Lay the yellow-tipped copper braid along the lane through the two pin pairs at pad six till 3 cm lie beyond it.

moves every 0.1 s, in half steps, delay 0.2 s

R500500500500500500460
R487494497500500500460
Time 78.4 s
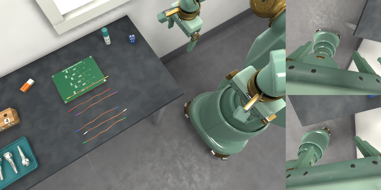C571 R528653358499600500448500585110e554570419 L559629286500600501448500585110e594569222

R465488489500500500460
R441482480500500500460
R422476475500500500460
R412472472
R407470471 L503498500
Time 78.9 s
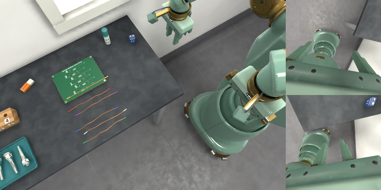C571 R518650354500600500448500585022e549570417 L558630286500600501448500585110e594569222

R405470471
R405470471
R405468471
R405466471
R407462471e459502436
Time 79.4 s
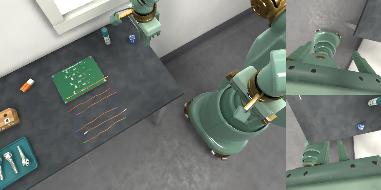C571 R493642346500600500448500585022e537566402 L559629286500600501448500585110e594569222

R409458472e456520443
R411454474500498500500e454532442
R414452476e458532435
R422452478500500503500e463530434
R433452481e469530431
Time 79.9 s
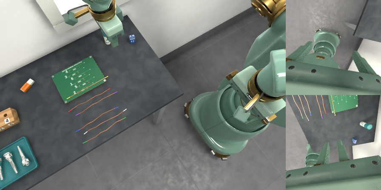C571 R467630338501600500446501584022e525569384 L559629286500600501448500585110e594569222

R445458486e474526427
R455466486e478526425
R469476490e487522443
hold
hold
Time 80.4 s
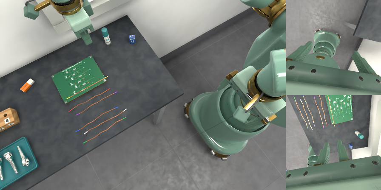C571 R451619334501600499446501584022e517577364 L559629286500600501448500585110e594569222

hold
hold
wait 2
R502496501
hold
hold
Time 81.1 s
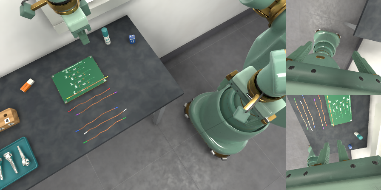C571 R451619333500600500447500584022e516578361 L559629286500600501448500585110e594569222

hold
R501502498 L500502500
R501510498e498506499 L500510500e502500501
R500520500501500498500e496514502 L500518500e503504503
R498528499e495520506 L500526500e499512502
R500534500e494524513 L500534500e496518499
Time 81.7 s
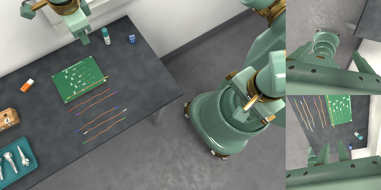C571 R451620333500600500446500584022e516579361 L559630286500600501448499585110e594569222

R502542501e495528516 L500544500501500498500e493528499
R500550500e493532518 L500548500e490534497
R498550499e492534516 L500550500e490534497
R501542498e493532512 L500542500e490532497
R502540501e493532512 L502540501e490534497
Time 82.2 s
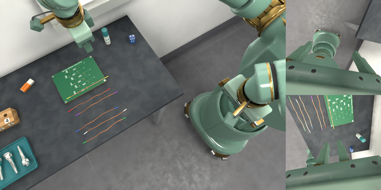C571 R450631333500600501447500585022e514586365 L558642285501600501448499585110e592575222

R503540500e493534512 L503542500e488536496
R500544500e491536511 L500544500e488536496
R500544500e492536509 L500544500e488536496
R502542501e492536509 L502544501e487538494
R503542500e492536509 L502542501e487536494
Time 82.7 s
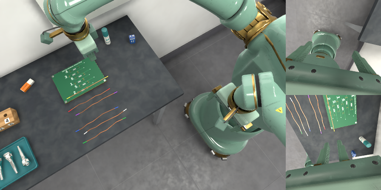C571 R450644333500600501447500585022e512596368 L558654285501600501448499585110e589585221

R503542500501500498500e491538508 L500542500e488536496
R500542500e491538508 L500542500e487536494
R500536500e494532508 L500536500e488532496
R503536500e497530507 L502536501e490530497
R503540500e495534509 L503540500e488534496
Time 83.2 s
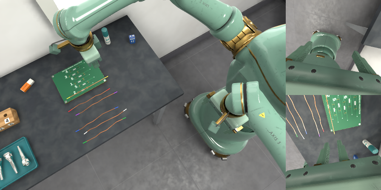C571 R450657333501600501447500585022e510606371 L558667285501600501448499585110e585595220

R500538500e495534509 L501538498e488534496
R502534501e495532509 L502536501e487532497
R503532500e497530507 L503534503e488530498
R502534501e495530506 L502534501e488530498
R502534501e497530507 L500534500e488530498
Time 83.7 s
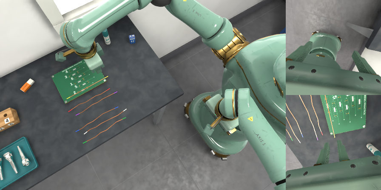C571 R450666333501600501447500585022e509615374 L558676285501600501448499585110e582604219

R502532501e498530506 L502534501e491528498
R503536500500500500500e498532506 L503538503e488532498
R503538500e497534507 L503540500e488532498
R502534501e499530507 L503536500e490530500
R503528503499500502500e501526506 L500532500e490530497
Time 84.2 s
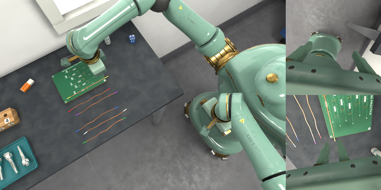C571 R450677333501600501447500585022e508623376 L558687286501600501448499585110e579613218

R504522501e502526504 L498528499501500498500e488534493
R503514500e503516500 L497522497e489530491
R503504500e503504497 L498510499501500498500
Re503496497
R503498503 L502500501
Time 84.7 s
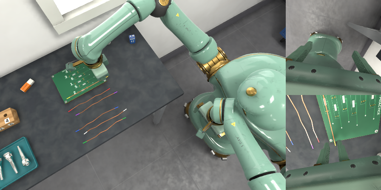C571 R450685333500600500447500585022e508631377 L557696285502600502448500585110e576621217

hold
hold
R498500499500500500491
R485504490e486510489
R471508482e474520479
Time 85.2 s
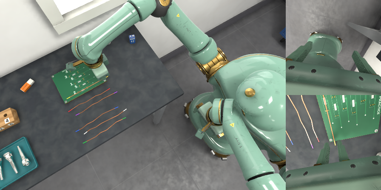C571 R451685333500600500447500585022e508630377 L557696285502600502448499585110e576622217

R462512480e468524469
R459512477e469524465
R461510478e471526466
R465510479499500502500e473526470
R473516486e478526480
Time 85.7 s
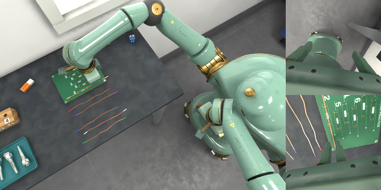C571 R443687329501600501447500585013e502635370 L557697285502600502448499585110e576622217

R482520490e480528489
R491522495e489524501
R498518499e495514506
R503508500e498508506
hold
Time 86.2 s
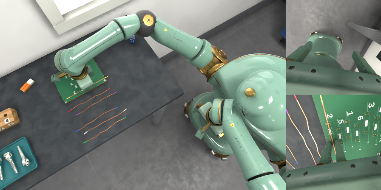C571 R436692325501600500447500585013e496642365 L557697285502600502448499585110e576622217

R502502501
hold
R502502501500500500493
R502500501
R502498501
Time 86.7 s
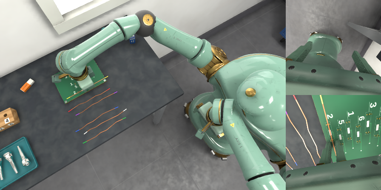C571 R436693325500600500447500585011e496643366 L558697285502600502448499585110e576622217

hold
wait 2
R500476500499500502500
R496458502497500503500e503492497
R477460509498502506500e495506491
R456474519497502507500e485514480
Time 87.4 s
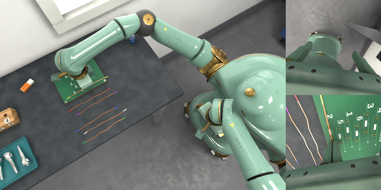C571 R436689325499600499447500585002e496642366 L557697285502600502448499585110e576622217

R445486523495500506500e483522473
R445494523498500506500e478534464
R448500522499500504500e480530455
R455506520499502504500e483524448
R471512513e487526466
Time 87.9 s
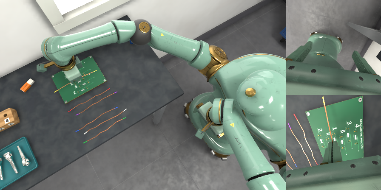C571 R423684330494600496447500585002e492647359 L558697285502600502448499585110e576622217

R487518507
R492514504
hold
hold
hold
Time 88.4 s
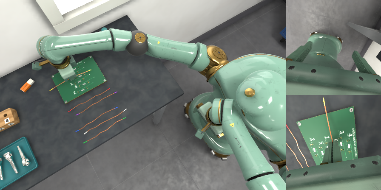C571 R417688333493600496448500585002e489652351 L557697285502600502448499585110e576622217

hold
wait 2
R503500500500498500500
R503504500
R501510498
R501514498
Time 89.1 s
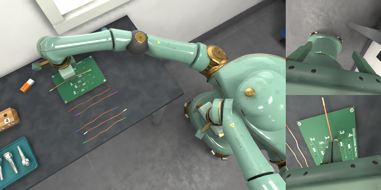C571 R417688332493600496447500585002e489652352 L557697285502600502448499585110e576622217

R502514501
R502512501
hold
hold
R502498501
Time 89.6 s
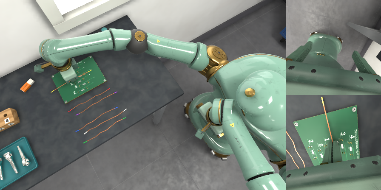C571 R417692332493600496447500585002e489654354 L557697285502600502448499585110e576622217

hold
hold
hold
R502498501500500500510
hold
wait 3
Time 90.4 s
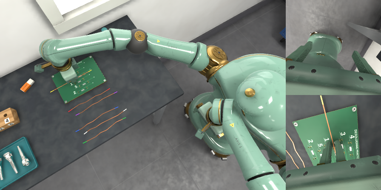C571 R417692332493600496447500585012e489654354 L557697285502600502448499585110e576622217

R501496498
R501488498
R502480501
R503470503
R507460503
R515450507
R523442513
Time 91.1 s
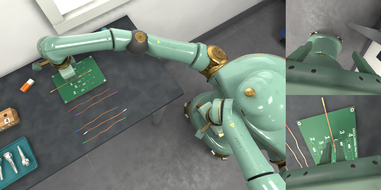C571 R418687333493600496447500585012e489652352 L557697285502600502448499585110e576622217

R527440517
R529444518
R527450517
R524456515
R518470510
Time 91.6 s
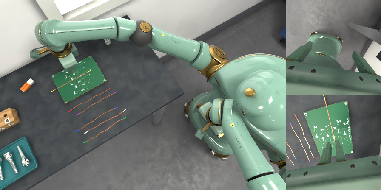C571 R423673336492600496447500585012e493645357 L557697285502600502448499585110e576622217

R509486505
hold
hold
hold
hold
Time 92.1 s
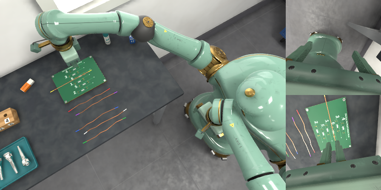C571 R427667338493600496447500585012e495642359 L557697285502600502448499585110e576622217

hold
R502498501
hold
hold
hold
